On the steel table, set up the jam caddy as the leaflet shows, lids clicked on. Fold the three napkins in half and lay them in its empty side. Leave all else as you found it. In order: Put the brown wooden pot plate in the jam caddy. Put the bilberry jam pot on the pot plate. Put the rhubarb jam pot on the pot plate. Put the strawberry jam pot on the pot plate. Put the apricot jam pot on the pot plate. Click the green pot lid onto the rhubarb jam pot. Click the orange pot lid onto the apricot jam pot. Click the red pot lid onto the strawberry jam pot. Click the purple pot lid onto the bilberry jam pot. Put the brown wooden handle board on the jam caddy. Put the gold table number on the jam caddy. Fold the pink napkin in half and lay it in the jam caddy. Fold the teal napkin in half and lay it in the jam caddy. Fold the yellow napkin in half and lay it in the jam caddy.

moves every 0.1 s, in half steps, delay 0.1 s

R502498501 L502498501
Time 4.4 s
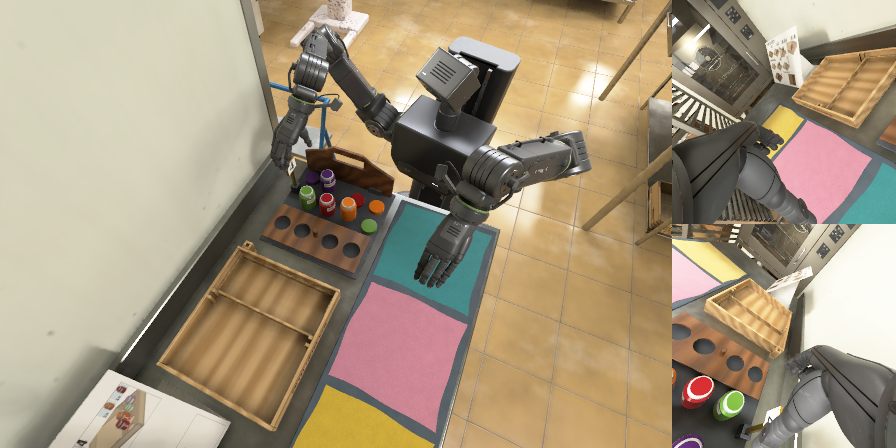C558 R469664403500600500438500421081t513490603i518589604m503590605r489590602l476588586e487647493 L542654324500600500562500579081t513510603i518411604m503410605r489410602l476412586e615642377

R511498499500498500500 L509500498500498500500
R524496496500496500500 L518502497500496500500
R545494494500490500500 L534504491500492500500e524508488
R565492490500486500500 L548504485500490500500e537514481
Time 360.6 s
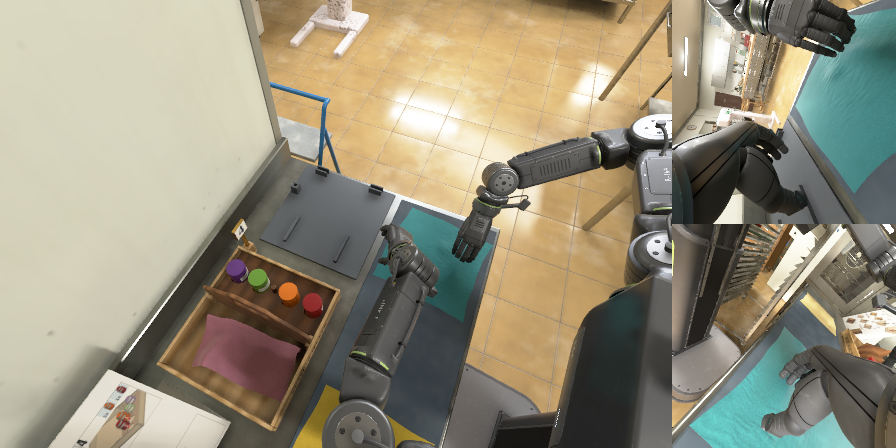C558 R580704353500600500453500412051t512508605i518571606m503571605r489572602l477573592e658634375 L524686346456587523457503410050t513492604i518430605m503429605r489429602l477427592e503638247

R491498473t501497500i500503500m500502500r500502500l500502499
R491498474500504500500t500492500i500508500m500507500r500507500l500507497
R491496474t500497500i500503500m500503500r500503500l500505498
R491498474t500493500i500507500m500508500r500508500l500507497
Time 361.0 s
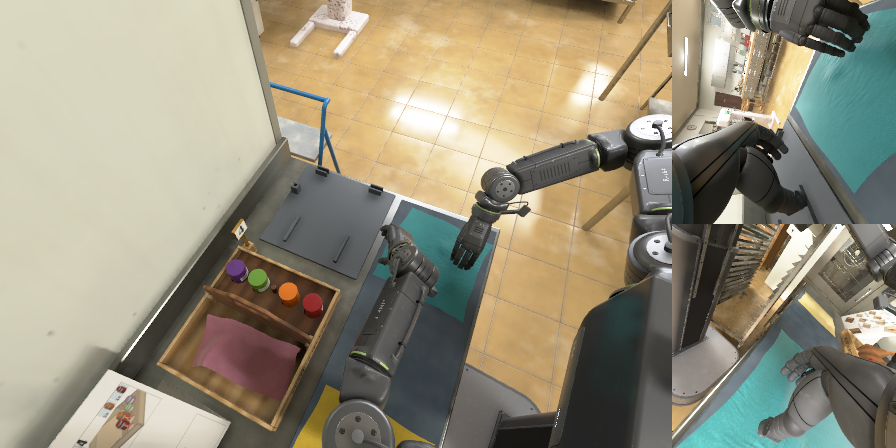C558 R578704349500600500451500413063t513501605i518578606m503577605r489577602l477575592e656635376 L524686346456587523457503410050t513492604i518430605m503429605r489429602l477427592e503638247

R491498474500502500500t500497500i500503500m500504500r500504500l499506498
R490502470t500492499i500508499m500508500r500508500l499509496
R486506469500502500500t500496500i500503500m500503500r500503500l499506497
R487514467t500493499i500506499m500507500r500507500l499507496
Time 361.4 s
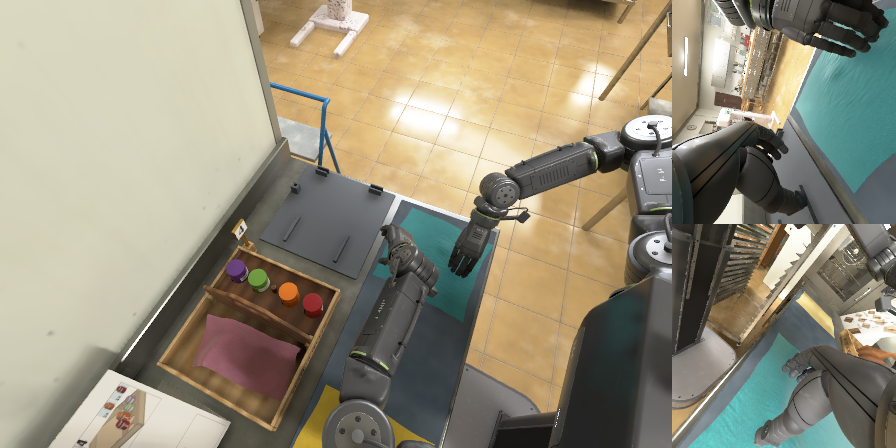C558 R577704345500600500450500413077t512495604i518585605m503584606r489585602l477583589e654636377 L524686346456587523457503410050t513492604i518430605m503429605r489429602l477427592e503638247

R488520469
R492526477i500503499
R496526486
R500522494l500503498
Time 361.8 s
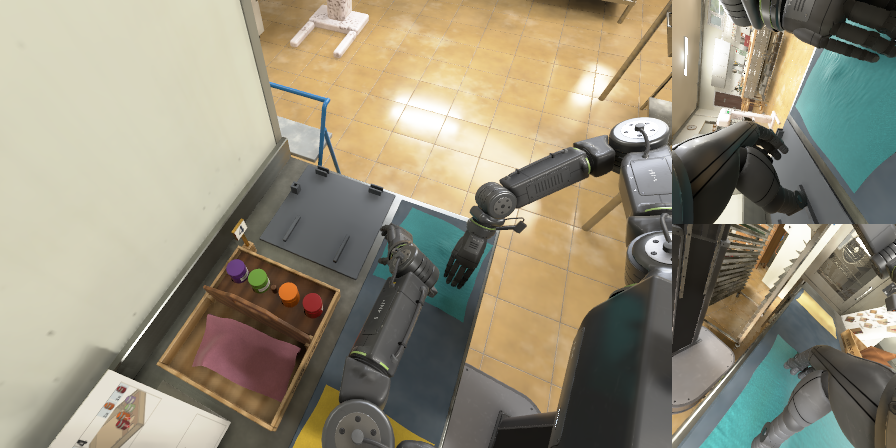C558 R575708341500600500450500413081t513490603i518589604m503589606r489590602l477585587e651638378 L524686346456587523457503410050t513492604i518430605m503429605r489429602l477427592e503638247

R501516496499500502500
hold
hold
R501504498
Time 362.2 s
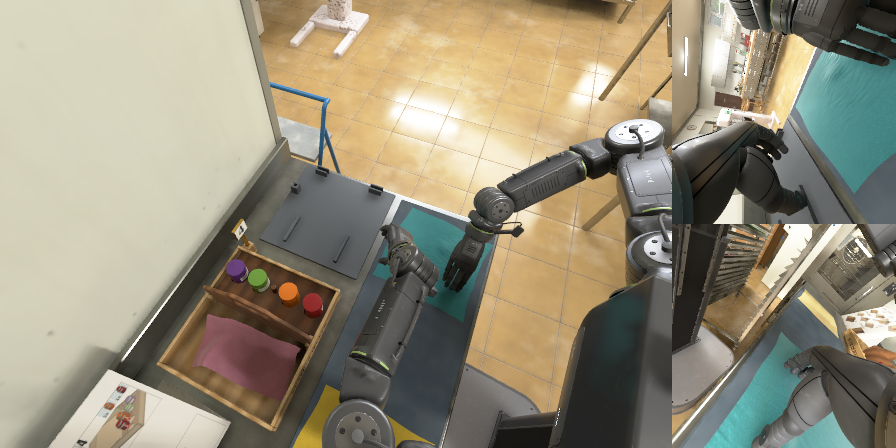C558 R575710340499600499450499413081t512489603i518589604m503589605r489590602l477585587e651639378 L524686346456587523457503410050t513492604i518430605m503429605r489429602l477427592e503638247

Rm501501500
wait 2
Rt500502501i500498501m501499501r500498500l499501499
Rt500503501m501498501
Rt500506502i500499500m500498501r500495500l500499501
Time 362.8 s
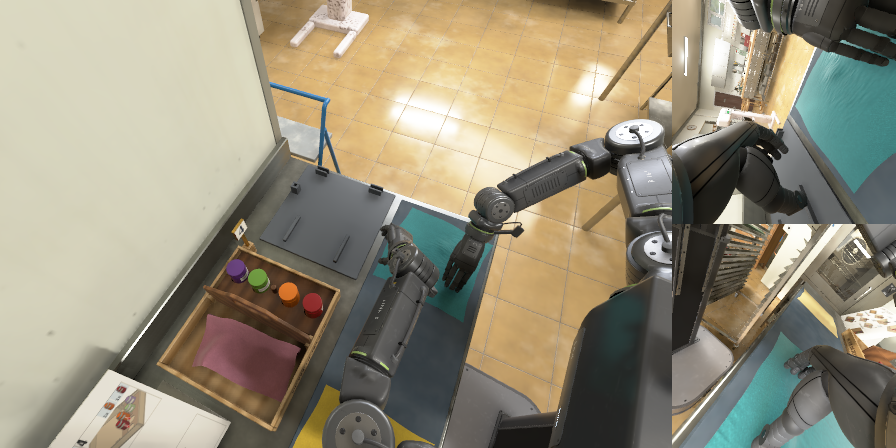C558 R574710340499600499450499414081t513490603i518588605m503589605r489589602l477584588e651639378 L524686346456587523457503410050t513492604i518430605m503429605r489429602l477427592e503638247

Rt500501500i500499500r500499500
Rt500506502i500497501m500497501r500494500l500498501
Rt500512503i500493502m500494501r500494500l500497501
Rt500513503i500493502
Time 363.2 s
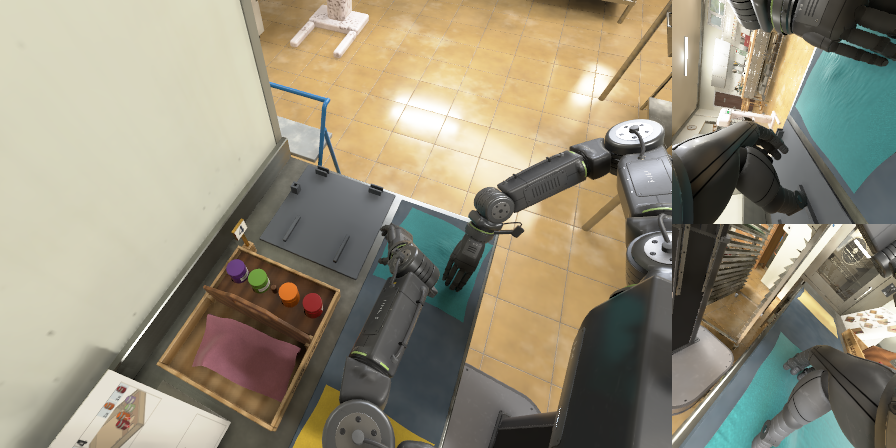C558 R574710340499600499450499414081t512491604i518586605m503589605r489584603l477583588e651639378 L524686346456587523457503410050t513492604i518430605m503429605r489429602l477427592e503638247

hold
hold
Rt501510502i500494501m500494500l500500501
Rr500499500
hold
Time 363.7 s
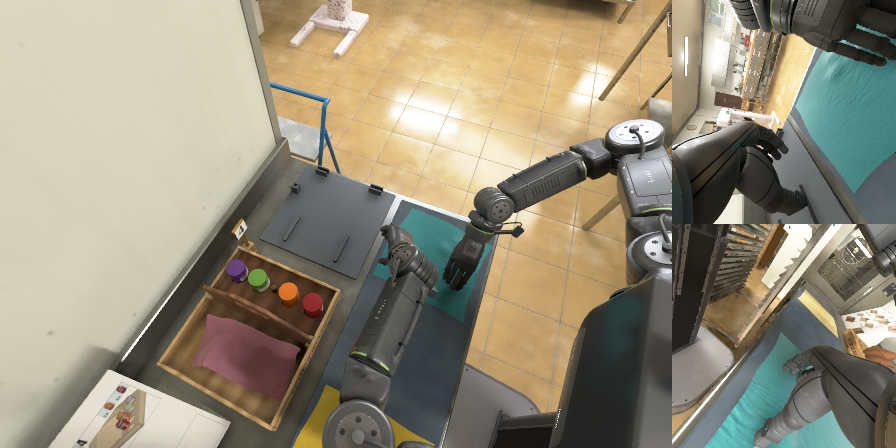C558 R574710340499600499450499413077t512496605i518584606m503586605r489581602l477581589e651639378 L524686346456587523457503410050t513492604i518430605m503429605r489429602l477427592e503638247

Rt500510502i500494501m500496501r500498500l500499501
hold
hold
hold
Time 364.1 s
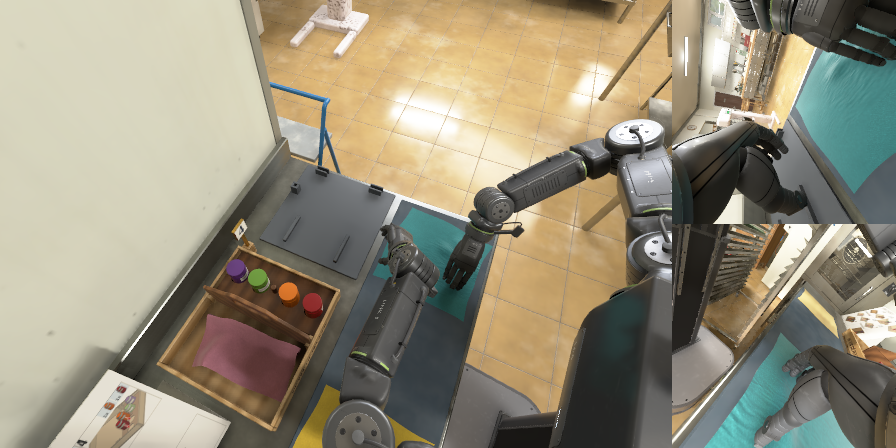C558 R574710340499600499450499413074t512497605i518582606m503585605r489579602l477579590e651639378 L524686346456587523457503410050t513492604i518430605m503429605r489429602l477427592e503638247

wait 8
R501498498t501516502i500492501m501494500
R501492498t501521502i499489501m501493500
R501486496t501521501m500494500
R501482496t501517500i500493500m500496500r500498500l500499500
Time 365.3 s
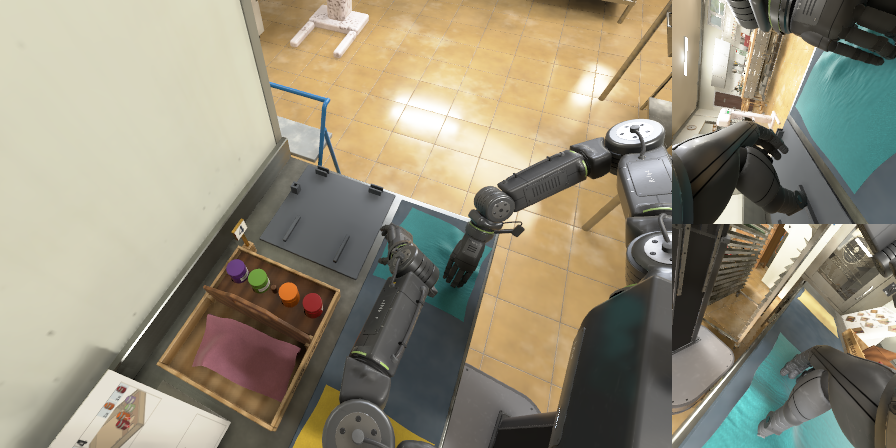C558 R574709341500600500450499413056t513508607i517573607m504579605r489579602l477579590e651639378 L524686346456587523457503410050t513492604i518430605m503429605r489429602l477427592e503638247

R501484496t501510498i500495499m500496500
R501488496m500496500r500497500l500498501
Rt499480498i500509499m500501500r500501500l499503499
R501496498t499493499i500497499m500489500r500488500l499496501
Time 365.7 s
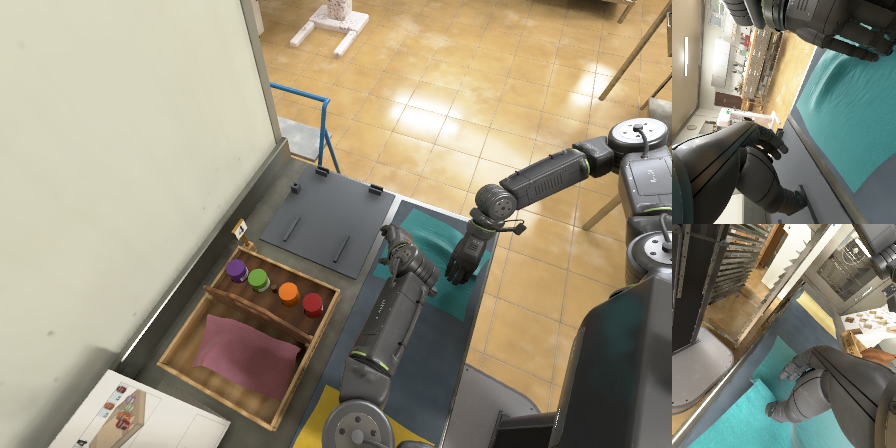C558 R575707340500600500450499413041t513519606i517569606m503575605r489576602l477576591e652638378 L524686346456587523457503410050t513492604i518430605m503429605r489429602l477427592e503638247

Rt499490499i500501499m500495500r500494500l499498500
Rt500493499i500503499m500501500r500501500l500501500
Rt500489500i500509500m500509500r500509500
Rt500492500
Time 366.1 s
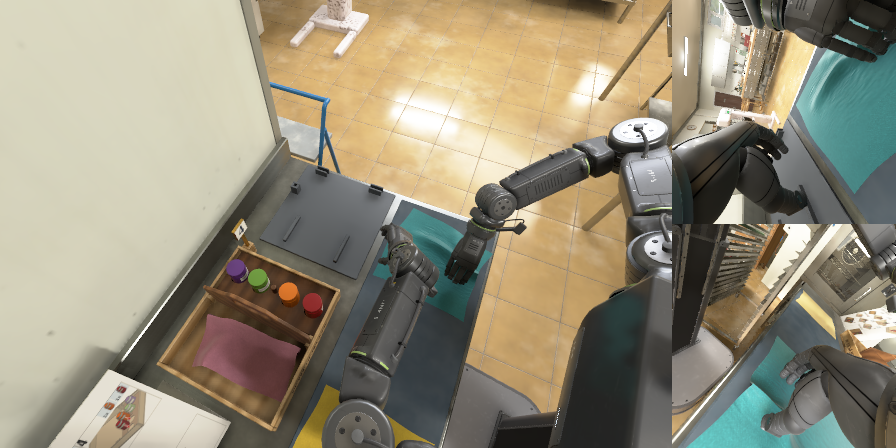C558 R574707340500600499450499413056t513505605i517574605m503574606r489575603l476577591e652638378 L524686346456587523457503410050t513492604i518430605m503429605r489429602l477427592e503638247

Rl500502499
R501504496t500502500i500495500m500495500r500496499l500494501
R499516496t500508500i500489500m500488500r500490500l500493501
R499526496t500509500i500489500r500489500l500492501
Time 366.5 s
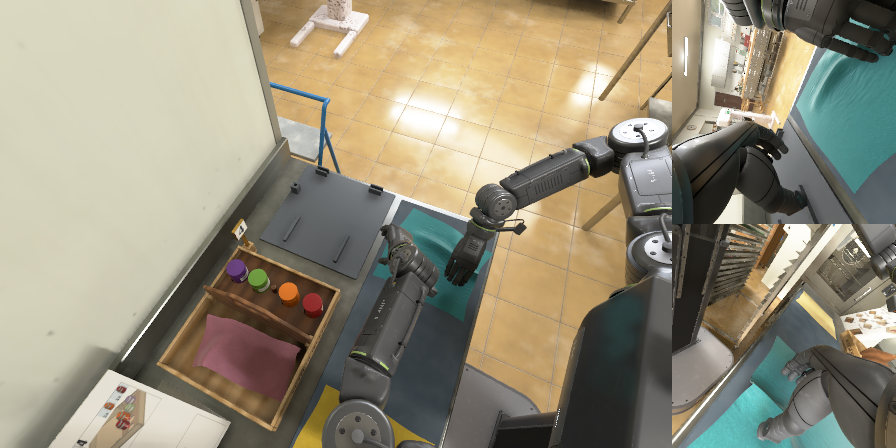C558 R574708340499600499450499413055t513504605i517572606m503572606r489573602l477573592e651638378 L524686346456587523457503410050t513492604i518430605m503429605r489429602l477427592e503638247

Rt500509500i500496500m500495500r500495500l500494500
R501510496t500498500i500499500r500496500
Rt500506499i500495499m500497499r500493500l500493500
Rt501515498i500490499m500494499
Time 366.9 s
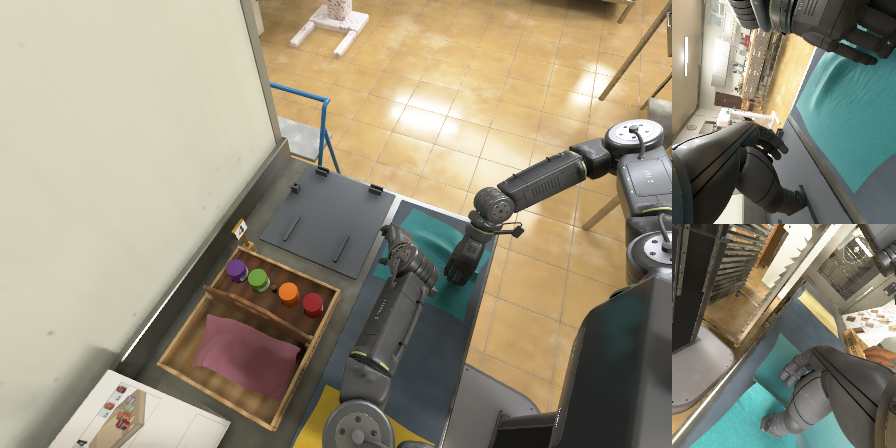C558 R574710340500600500450500414045t512508605i517566605m503566605r489565602l477566592e651639378 L524686346456587523457503410050t513492604i518430605m503429605r489429602l477427592e503638247

Rt502523496i500487498m500492498
R501504498t502524496i500488498m500492499r500496500l500497500
Rt502521496i500489498m500492499r500494500l500494500
Rt500498501i500506501m500501501l500495500
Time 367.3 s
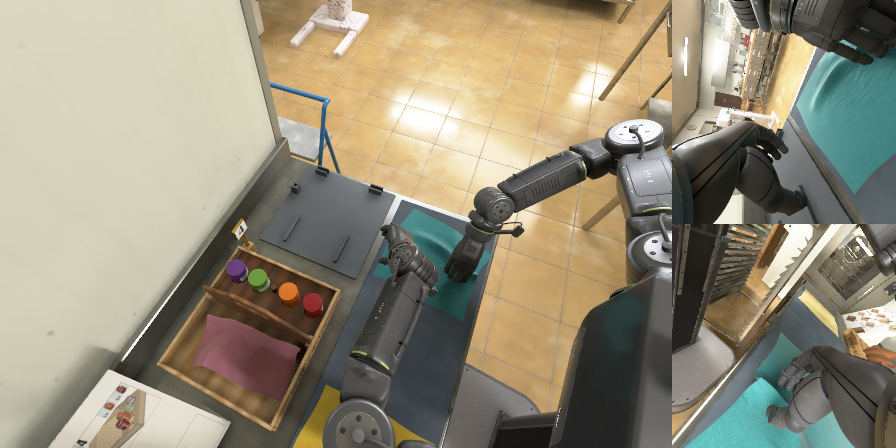C558 R575710340500600500450500414017t513525603i517552603m503557604r489559602l476560592e651639378 L524686346456587523457503410050t513492604i518430605m503429605r489429602l477427592e503638247

Rt499492502m500505501r500503500l500504500
Rt499486503i501512502m500507502
Rt499486503i501509502m500506502
Rt499486502i501508502
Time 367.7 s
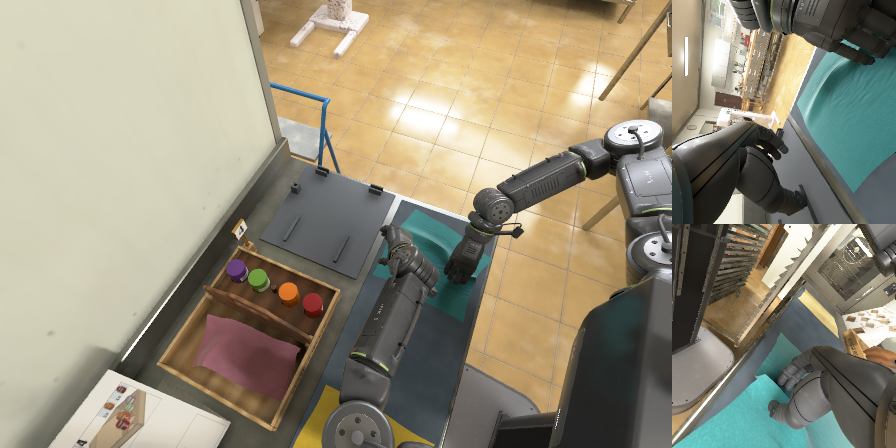C558 R574710340500600499450499413024t513523604i518560605m504561605r489561603l476563592e650639378 L524686346456587523457503410050t513492604i518430605m503429605r489429602l477427592e503638247

Rt499486501m500504501
R501500498t499486501
hold
Rt500491500
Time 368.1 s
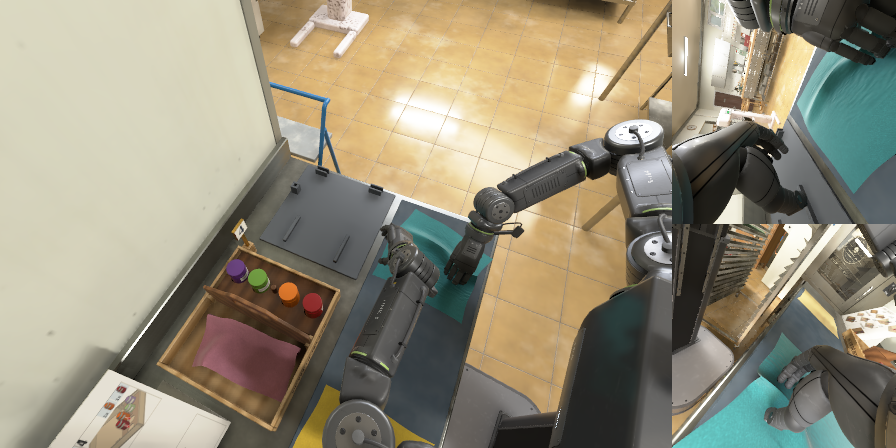C558 R574710340500600499450499414036t512514605i518562606m504564606r489562603l476564592e651639378 L524686346456587523457503410050t513492604i518430605m503429605r489429602l477427592e503638247

Ri500504500m500499500
Rt500495500m500498500
Rt500499500m500497499
Rt500503500i500502500
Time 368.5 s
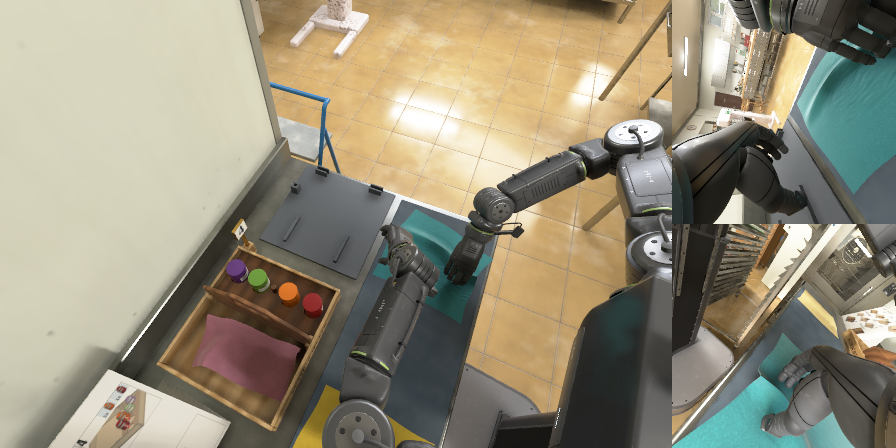C558 R574710340499600499450499413042t512509605i518564606m504563606r489562603l476564592e651639378 L524686346456587523457503410050t513492604i518430605m503429605r489429602l477427592e503638247

Rt500505500
Rt500506500i500501500
R501500498t500503500i500505499m500504500r500505500l501504500
R501496498t500503500
R500492500t500504500
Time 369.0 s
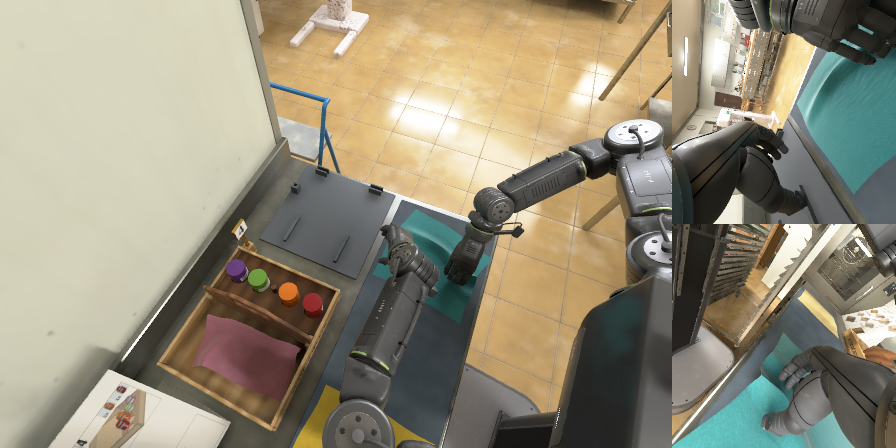C558 R574710340500600499450499414041t512510605i518565605m504562605r489562603l477565592e651639378 L524686346456587523457503410050t513492604i518430605m503429605r489429602l477427592e503638247

R502484501i500499500m500502500l500501500
R502476499t500503500m500499501r500498500l500499500
R503470497t500503499i500499500m500500501r500496500l500496500
R501468496t501508499i500497500m500498500r500495500l500495500
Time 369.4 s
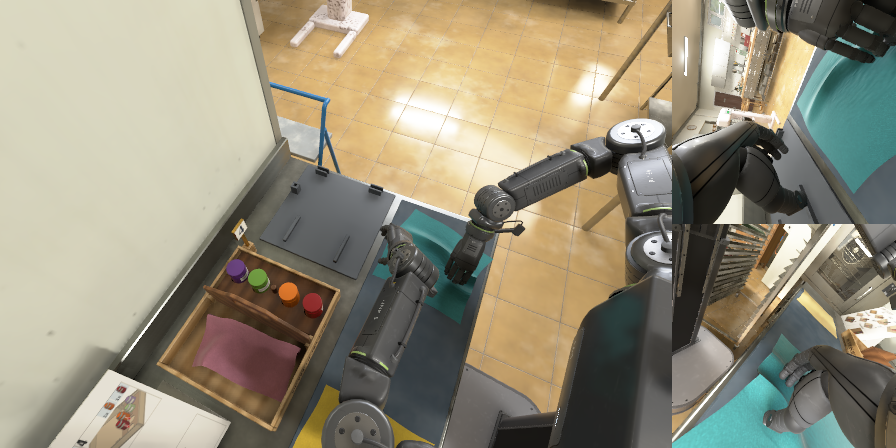C558 R574707340499600500450499413039t512514605i518567605m504565605r489565603l477567592e652638378 L524686346456587523457503410050t513492604i518430605m503429605r489429602l477427592e503638247

R501474498t500501500r500499500l500499500
Rr500501500
Rl500502500
Rt500498500
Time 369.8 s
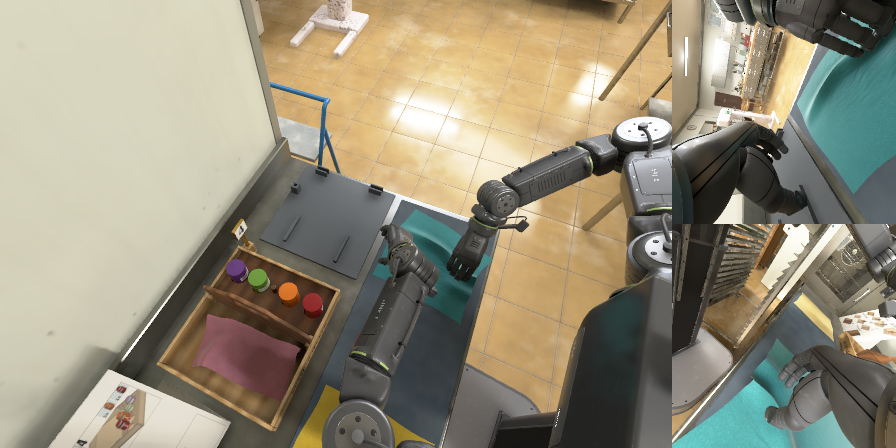C558 R574703340499600500450499413035t513517605i518564605m504564605r489563603l477565592e653637377 L524686346456587523457503410050t513492604i518430605m503429605r489429602l477427592e503638247

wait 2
R500498500t500501500i500501500r500499500l500499500
R501496502t500506499i500498500m500499500r500497500l500497500
R502496507t500502500i500499500m500498500l500499500
R503494511t500505500i500496500m500495500r500495500l500496500
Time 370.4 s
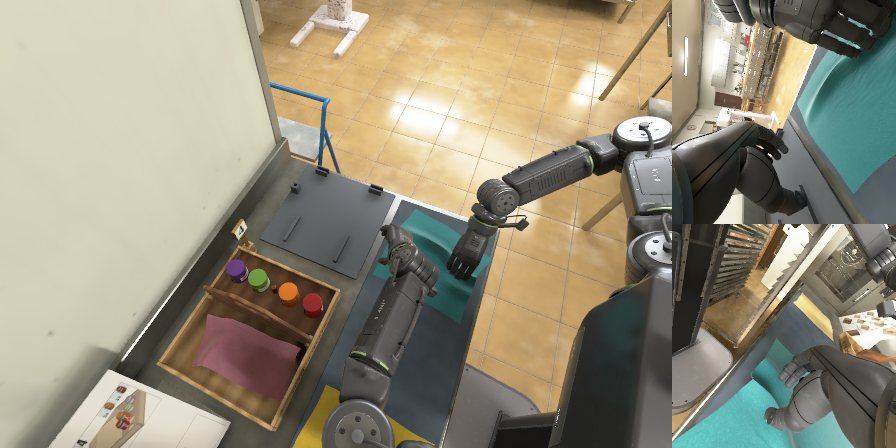C558 R575703341499600499450499413032t513519604i518563605m504563605r489561603l477563592e653637377 L524686346456587523457503410050t513492604i518430605m503429605r489429602l477427592e503638247

R504494516i500496500m500495500l500496500
R504494522500498500500t500504500m500495500r500494500
R504498528500496500500t500504500i500496500m500495500l500495500
R505500535500494500500t500504500m500495500r500495500l500495500
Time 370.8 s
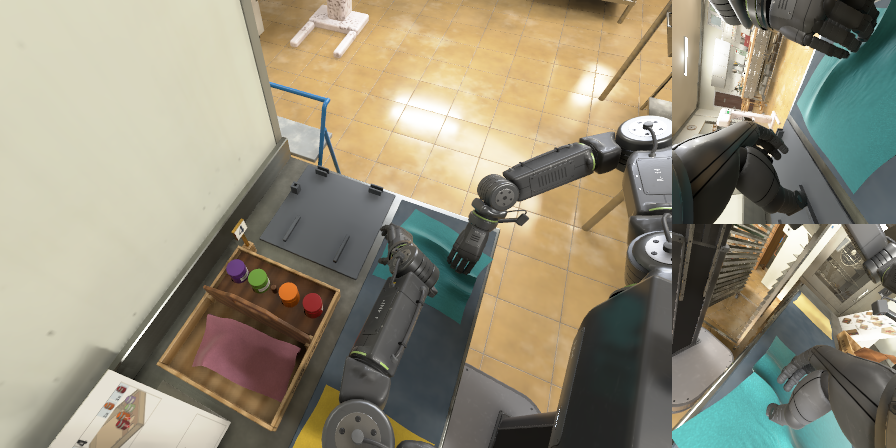C558 R575702345499600499451499413023t513522604i518559605m504557605r489556603l477559592e654636377 L524686346456587523457503410050t513492604i518430605m503429605r489429602l477427592e503638247

R506500537502494501500t500504500i500497500m500495500l500495500
R505500539502494501500t500504500i500494500m500495500r500495500l500495500
R505500539502494499500t500504500i500494501m500495500l500495500
R505500539501494498500t500504500i500496500m500495500r500494500l500494500
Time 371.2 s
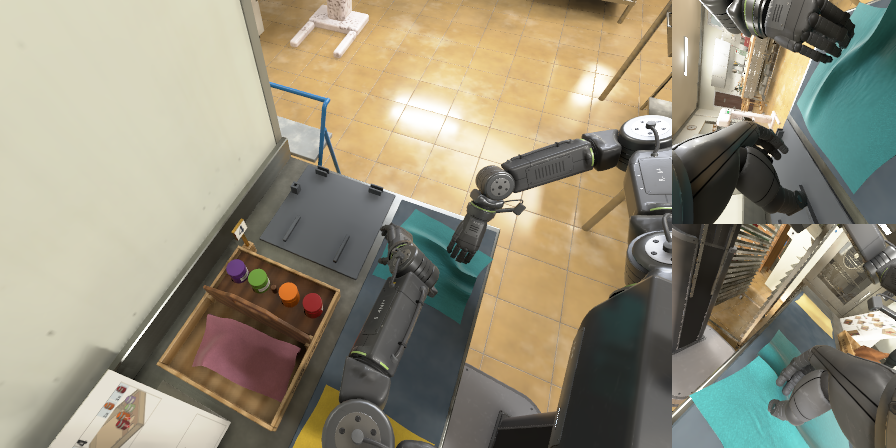C558 R576703352499600500454499411012t513527604i518553605m504550605r489551603l477553592e654635377 L524686346456587523457503410050t513492604i518430605m503429605r489429602l477427592e503638247

R503500538501494498500t500504500i500495500m500495500r500494500l500494500
R504502537502494501500t500504500i500494500m500495500r500494499l500494500
R503508526t500504500m500495500r500495499l500495500
R504514516t500505500i500494500m500496500
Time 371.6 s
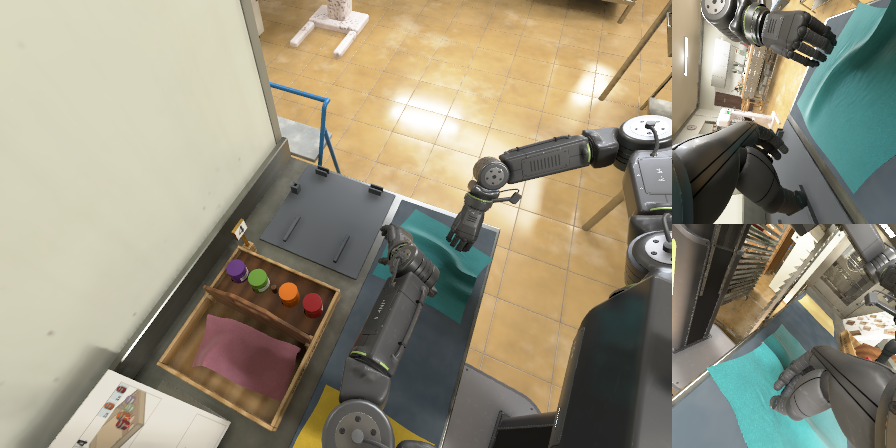C558 R576703358499600500457500410002t513531605i518547606m504544605r489544602l476545592e654636377 L524686346456587523457503410050t513492604i518430605m503429605r489429602l477427592e503638247

R502518507t500505500i500494500
R501516502t500502499i500497499
Rt500507498i499495498m500497499
Rt501513495i499492497m500496498
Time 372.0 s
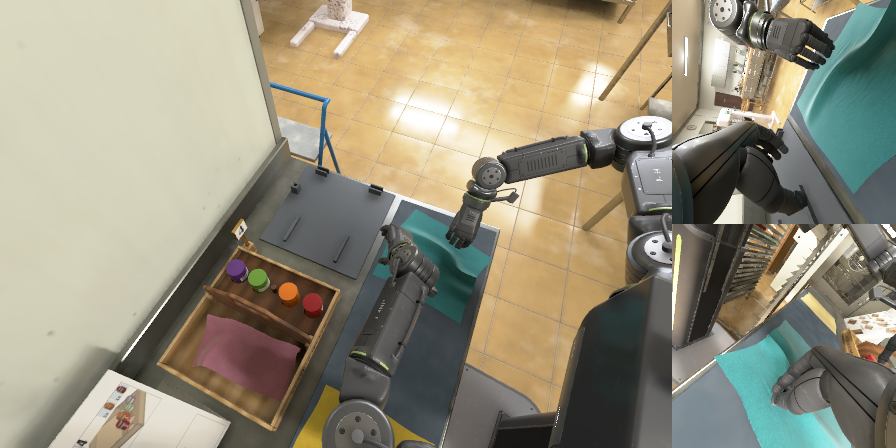C558 R577706360500600500457500410000t513534604i518544605m504542605r489542602l476544592e653636377 L524686346456587523457503410050t513492604i518430605m503429605r489429602l477427592e503638247

Rt501513495
Rt501503499i500497499m500499499
hold
Rt501503499
Rm500499500
hold
R501500496
R501504496
R501508496
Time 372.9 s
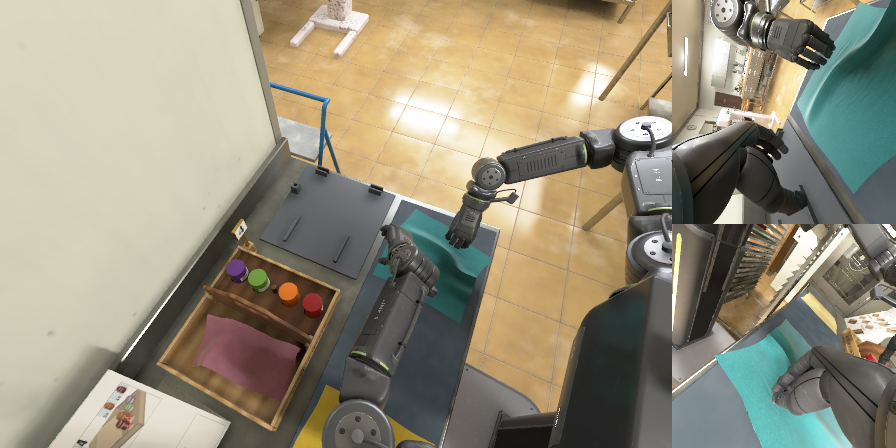C558 R577706360500600500457500410000t513536604i518544606m503541605r489542602l476544592e653637377 L524686346456587523457503410050t513492604i518430605m503429605r489429602l477427592e503638247

R501512498
R501514498
R501514498t500503499
R501512498
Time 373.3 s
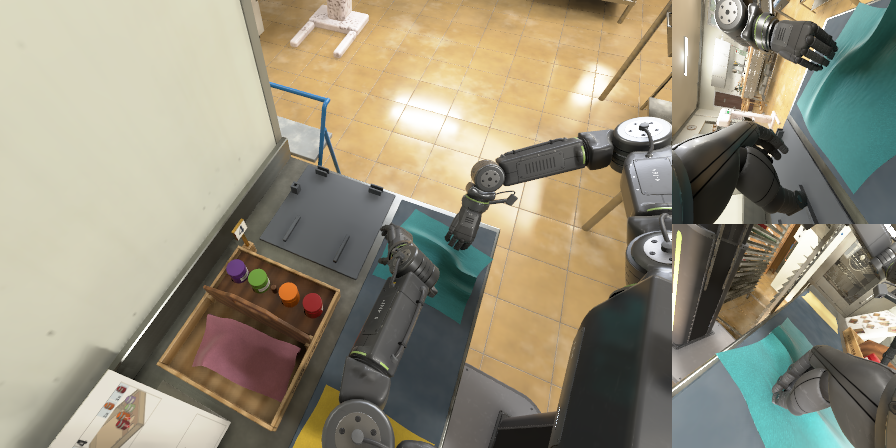C558 R577709360500600500457500410000t513536604i518544606m503541605r489542602l476544592e653637377 L524686346456587523457503410050t513492604i518430605m503429605r489429602l477427592e503638247

R501508498
R501506496
Rt501510497i499494498m500497499r500496500l500496500
R501504498t502516493i499491496m500495497
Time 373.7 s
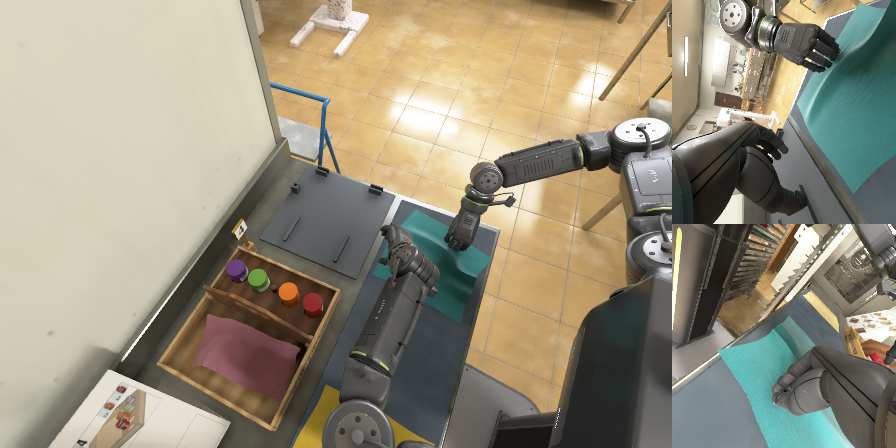C558 R577710359499600500457500410000t512535604i518543605m503541605r489542602l476544592e652638377 L524686346456587523457503410050t513492604i518430605m503429605r489429602l477427592e503638247

Rt502517493i499491496
hold
Rm501496498
hold
R501504502
R503504505
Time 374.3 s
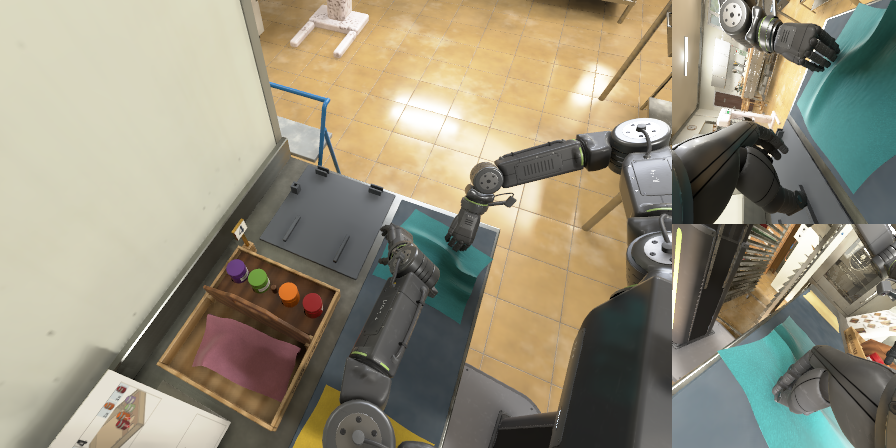C558 R577710359500600500457500410000t511539603i517543605m503540605r489538602l476540592e652638377 L524686346456587523457503410050t513492604i518430605m503429605r489429602l477427592e503638247

R502504509
R503504511
R503504511i499489496
R503504511
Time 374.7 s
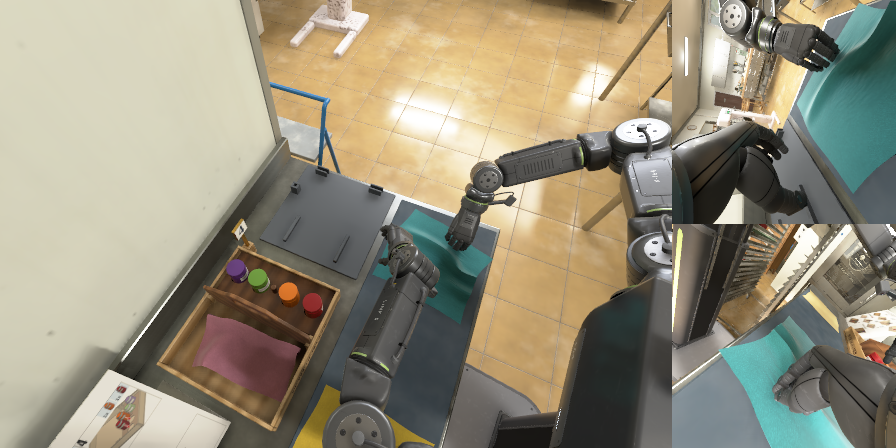C558 R577710360499600500457500410000t512540603i517545606m503540605r489538602l476540592e652638377 L524686346456587523457503410050t513492604i518430605m503429605r489429602l477427592e503638247

R502506513
R502506513i500487495m501495498
R502506513
R504506514
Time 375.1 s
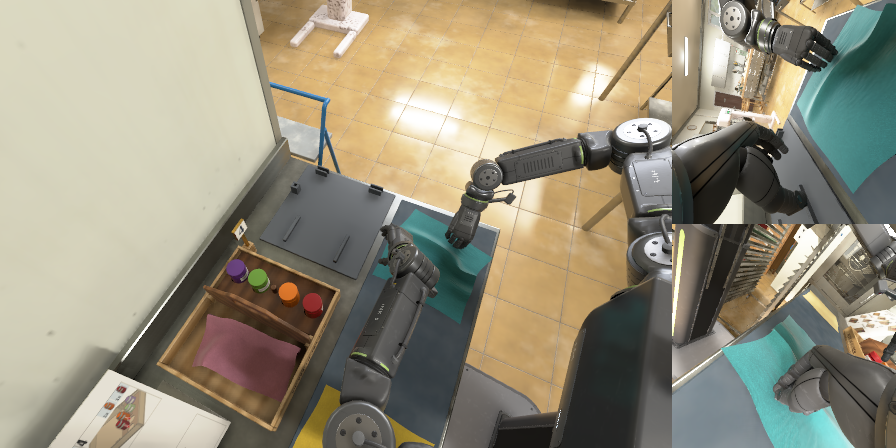C558 R577709362499600500457500410000t512541603i518546607m503540605r489538602l476540592e652638377 L524686346456587523457503410050t513492604i518430605m503429605r489429602l477427592e503638247

R507506512
R507506512
R507506512t502512494
R504506514
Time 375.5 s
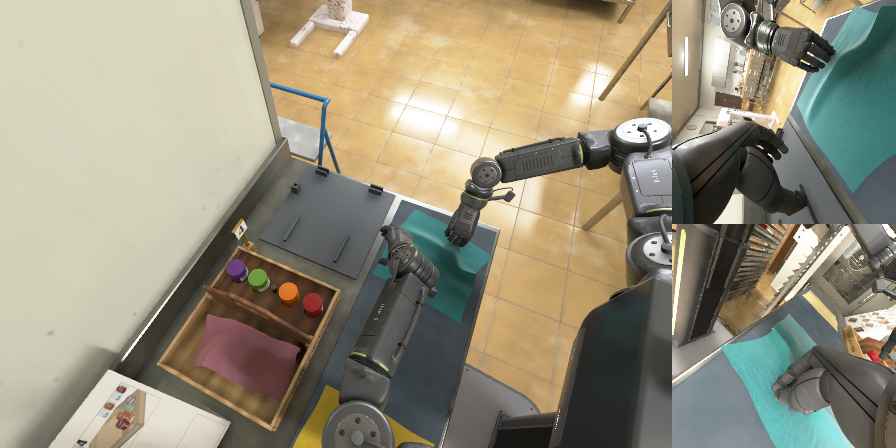C558 R577709364499600500457499410000t513541603i519546607m503540605r489538602l476540592e652637377 L524686346456587523457503410050t513492604i518430605m503429605r489429602l477427592e503638247

R504506514
R504506514i497486495
R504506514
R504506514
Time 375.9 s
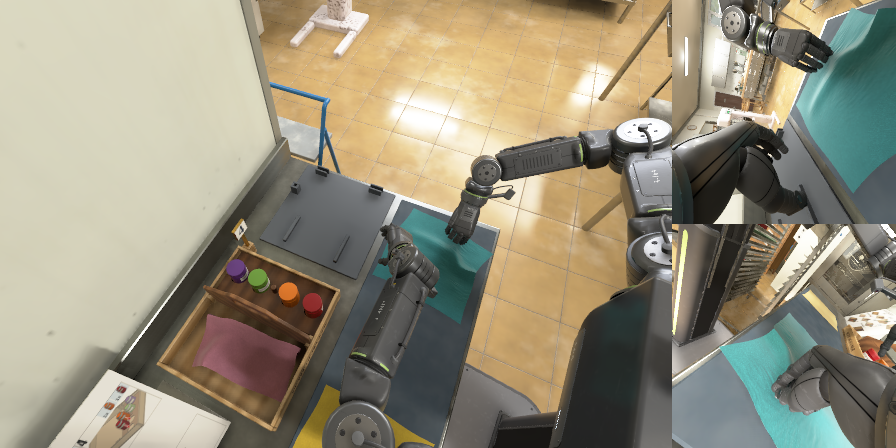C558 R578709365500600500457500410000t512542602i518546607m503540605r489538602l476540592e652637377 L524686346456587523457503410050t513492604i518430605m503429605r489429602l477427592e503638247

R502506513
R503504511
hold
hold
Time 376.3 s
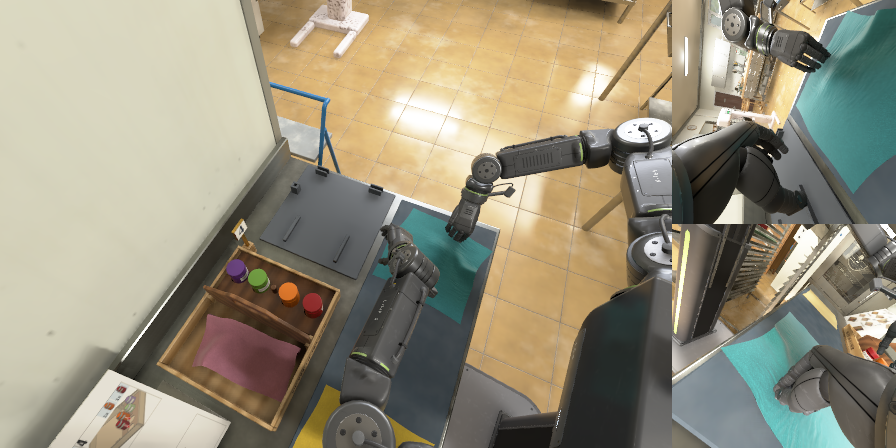C558 R578710367499600500457499410000t512541603i516546607m503539605r489538602l476540592e653637377 L524686346456587523457503410050t513492604i518430605m503429605r489429602l477427592e503638247

hold
hold
R501504502
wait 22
Rm501496498
hold
hold
R502498501
R502492499t502513494
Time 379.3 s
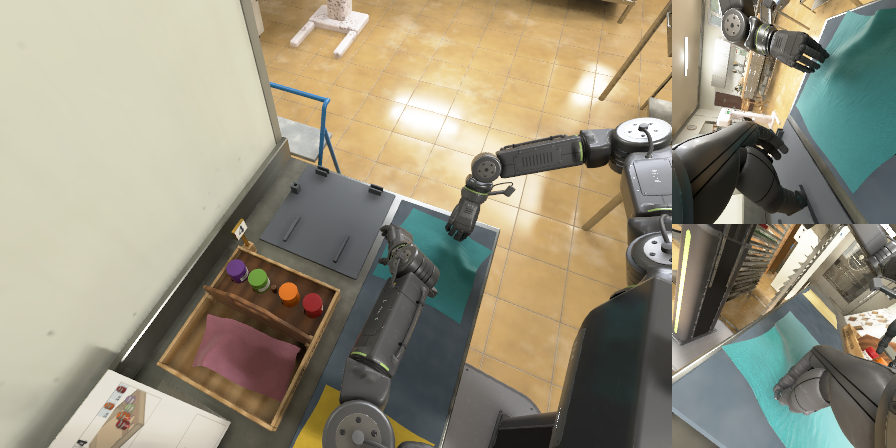C558 R578710367499600500457500410000t512540603i516546606m504539605r489538602l476540592e653637377 L524686346456587523457503410050t513492604i518430605m503429605r489429602l477427592e503638247

R503482497
R507474490
R514476481
R520484475
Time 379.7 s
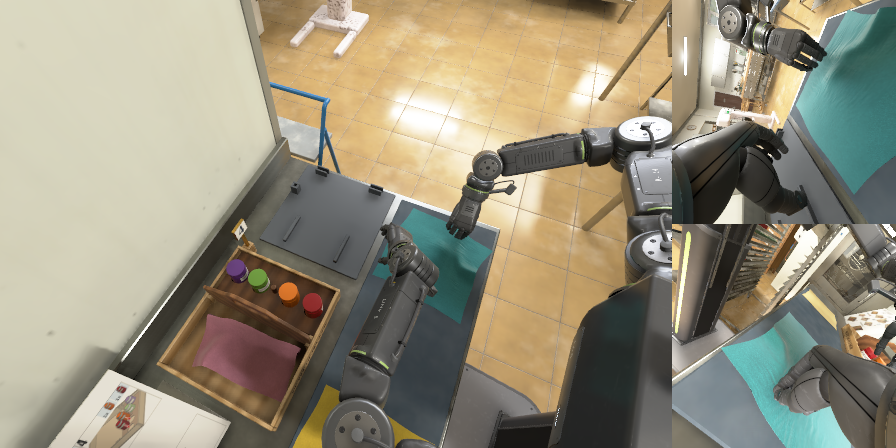C558 R579707367499600500457500410000t512540603i516545606m504539605r489538602l476540592e655636377 L524686346456587523457503410050t513492604i518430605m503429605r489429602l477427592e503638247

R523490469t502508497i501490497m500500499r500503500l500501500
R526496468t501502499i502494498m499502500r500504500l501504500
R528498468t500498500i502497499
R528498468t500497500m499502501
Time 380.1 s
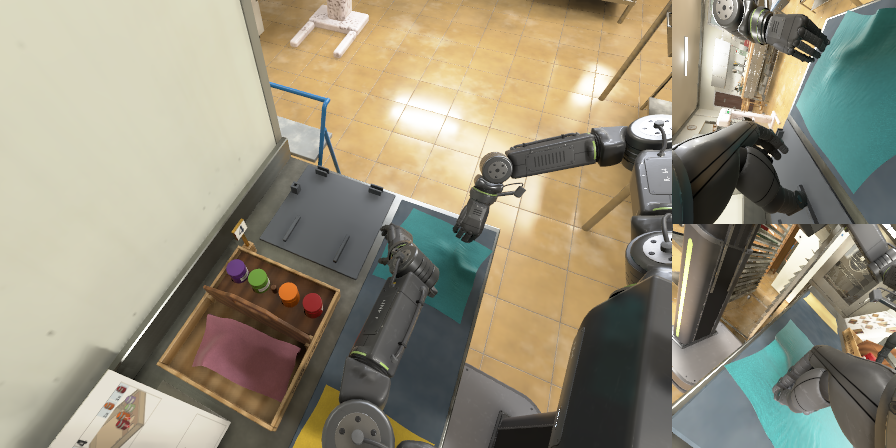C558 R583706363499600501457500410000t512539603i518544606m503540605r489541602l477542592e659633375 L524686346456587523457503410050t513492604i518430605m503429605r489429602l477427592e503638247

R528496468t500499499l500501500
R526498468t500501499m500501500
R525504472i500499500
R520512475t500502499
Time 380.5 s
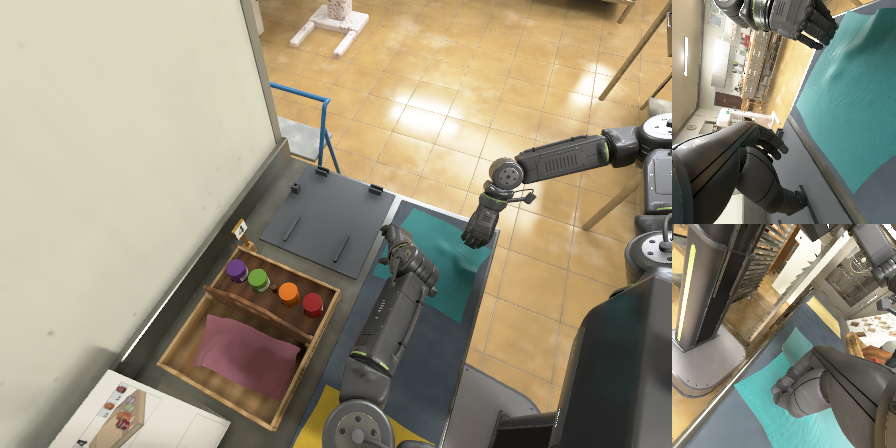C558 R587705358499600501457500410000t512536603i518542605m503541605r489542602l477544592e662631373 L524686346456587523457503410050t513492604i518430605m503429605r489429602l477427592e503638247

R513518483
R507522490
R504520495
R501516496
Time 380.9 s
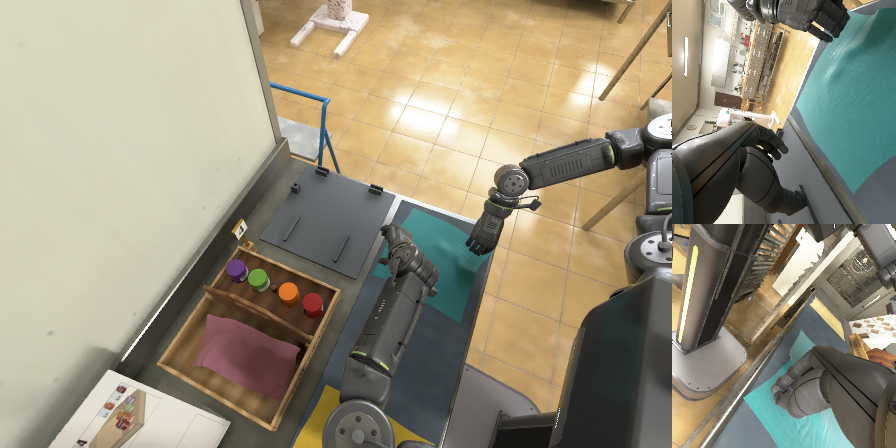C558 R589709355499600500457500410000t512537602i519543606m503541605r489542602l477544592e662631373 L524686346456587523457503410050t513492604i518430605m503429605r489429602l477427592e503638247

R501508498
Rt501504499i499497499m501497500r500496500l500496500
Rt502511496i499493497m501495498
Rt502516494i498491496m501494498
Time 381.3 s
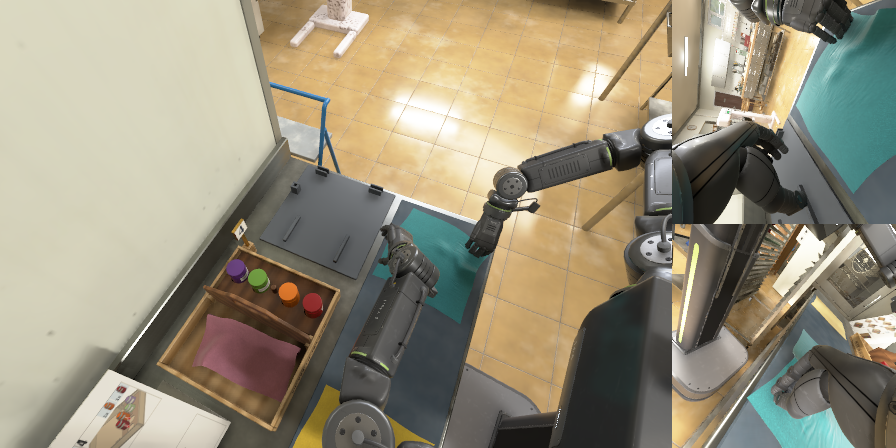C558 R589710355499600500457500410000t512537603i519542606m503540605r489541602l477542592e662632373 L524686346456587523457503410050t513492604i518430605m503429605r489429602l477427592e503638247

hold
hold
R501504504i499490496
R502504507t503514494
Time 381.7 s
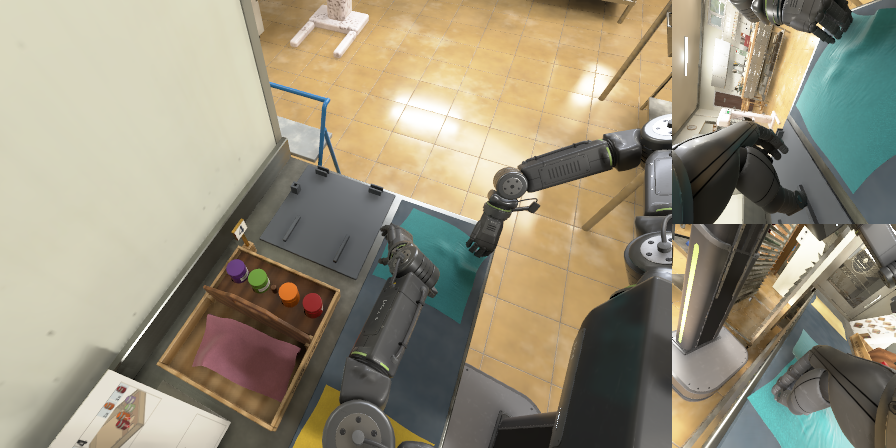C558 R589710355499600500457500410000t512540602i518543606m504540605r489538602l477540592e662632373 L524686346456587523457503410050t513492604i518430605m503429605r489429602l477427592e503638247

R502504509
R503504511i497490496
R502504513m500494497
R502504513
